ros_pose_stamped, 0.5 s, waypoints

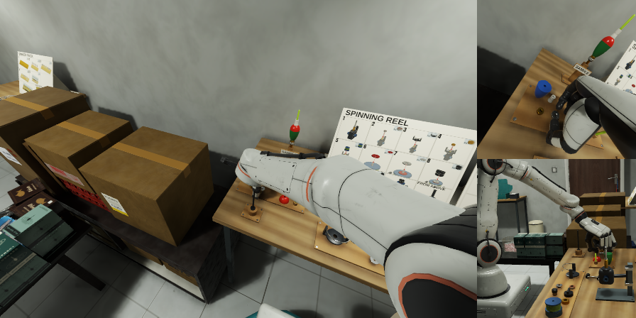R 518 295 9, 4 4 -100, 97 -22 3, 13, tips 24 42 155, 25 91 156, 9 62 105, -14 57 94, -30 55 85. Camera 19 190 607, 70 29 -66, 39 -92 0
pose: {position: {x: 0.5179, y: 0.2945, z: 0.0091}, orientation: {x: -0.781, y: -0.624, z: -0.030, w: 0.004}}
gripper: {position: 0.0129}
thumb: {thumb_x: 0.0241, thumb_y: 0.0421, thumb_z: 0.1549}
index: {index_x: 0.0248, index_y: 0.0909, index_z: 0.1563}
middle: {middle_x: 0.0087, middle_y: 0.0617, middle_z: 0.1052}
ring: {ring_x: -0.0143, ring_y: 0.0573, ring_z: 0.0939}
little: {little_x: -0.0303, little_y: 0.0555, little_z: 0.0849}

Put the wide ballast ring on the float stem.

pose: {position: {x: 0.5179, y: 0.2944, z: 0.0092}, orientation: {x: -0.781, y: -0.624, z: -0.030, w: 0.004}}
gripper: {position: 0.0038}
thumb: {thumb_x: 0.0241, thumb_y: 0.0491, thumb_z: 0.1549}
index: {index_x: 0.0248, index_y: 0.0849, index_z: 0.1565}
middle: {middle_x: 0.0085, middle_y: 0.0617, middle_z: 0.1051}
ring: {ring_x: -0.0146, ring_y: 0.0574, ring_z: 0.0938}
little: {little_x: -0.0298, little_y: 0.0552, little_z: 0.0854}
